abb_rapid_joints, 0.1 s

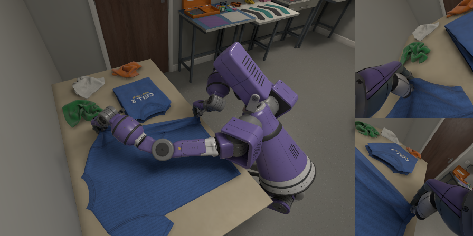R joints 150 0 -92 122 -98 108 -41, 391 71 862, 6 -2 -100, 94 -35 6, 0, tips 14 45 121, 19 59 125, 5 58 124, -12 54 122. L joints 116 49 -47 48 61 -70 -1, 705 479 845, 1 1 -100, -99 -13 -1, 0, tips 11 -57 117, 23 -57 126, 4 -63 128, -13 -51 122. Torso joints 224. Base. Camera -39 762 1697, 44 -53 -73, -76 -65 2
T_ROB_R: MoveAbsJ [150.4,-0.3,-92.1,121.9,-98.0,108.0,-41.2], vmax, fine, tool0;
T_ROB_R: g_MoveTo 0.0;
T_ROB_R: Set_thumb [14.2,44.5,121.3];
T_ROB_R: Set_index [18.8,58.9,124.7];
T_ROB_R: Set_middle [4.8,57.7,123.7];
T_ROB_R: Set_ring [-12.2,54.2,121.7];
T_ROB_L: MoveAbsJ [115.9,48.6,-47.2,48.2,60.7,-70.2,-1.0], vmax, fine, tool0;
T_ROB_L: g_MoveTo 0.0;
T_ROB_L: Set_thumb [11.1,-57.0,117.2];
T_ROB_L: Set_index [22.5,-56.8,125.5];
T_ROB_L: Set_middle [4.1,-62.6,128.4];
T_ROB_L: Set_ring [-13.0,-50.7,121.9];
Set_torso [224.4];
Set_base [0.0,0.0,0.0];

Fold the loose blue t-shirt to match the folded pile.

T_ROB_R: MoveAbsJ [150.4,-0.3,-92.1,122.1,-98.0,108.1,-41.1], vmax, fine, tool0;
T_ROB_R: Set_thumb [20.0,72.1,105.5];
T_ROB_R: Set_index [19.5,38.2,116.2];
T_ROB_R: Set_middle [4.9,49.1,119.7];
T_ROB_R: Set_ring [-12.2,54.6,121.7];
T_ROB_L: MoveAbsJ [116.6,48.6,-47.1,48.3,60.5,-70.8,-1.0], vmax, fine, tool0;
T_ROB_L: Set_thumb [19.4,-75.5,105.2];
T_ROB_L: Set_index [19.6,-34.9,115.5];
T_ROB_L: Set_middle [5.1,-43.5,118.6];
T_ROB_L: Set_ring [-12.9,-50.4,121.7];
